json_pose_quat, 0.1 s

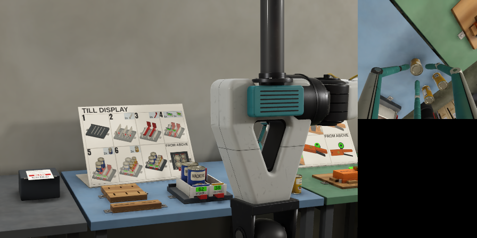R 527 -425 897, -15 2 -99, -97 -18 15, 52, tips 0 -32 200, 28 16 199, -28 16 199. Base. Camera -892 672 1298, 89 -44 -14, -45 -89 2
{"arm": {"position": [0.527, -0.425, 0.897], "rotation": [0.041, 0.766, -0.638, -0.065], "gripper": 0.052, "thumb": [0.000, -0.032, 0.200], "index": [0.028, 0.016, 0.199], "middle": [-0.028, 0.016, 0.199]}, "base": [0.000, 0.000, 0.000]}

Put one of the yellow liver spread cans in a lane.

{"arm": {"position": [0.528, -0.426, 0.882], "gripper": 0.044, "thumb": [0.000, -0.026, 0.200], "index": [0.024, 0.014, 0.199], "middle": [-0.024, 0.014, 0.199]}}
